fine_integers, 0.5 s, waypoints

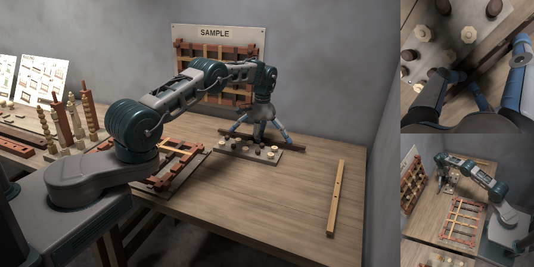R 717 -223 825, 0 0 -100, 99 13 0, 9, tips 0 -14 156, 118 0 143, 0 14 156, -118 0 143. Base. Camera -240 -612 1410, 71 51 -48, 56 -82 -3
71680,-22290,82513,20772,23560,33,899,0,-1387,15594,11780,0,14299,0,1413,15605,-11808,0,14271,0,0,0

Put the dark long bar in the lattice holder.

68368,-19227,88192,20839,23423,45,0,0,1394,13696,11120,0,14771,0,-2583,12305,-11168,0,14731,7,1,0
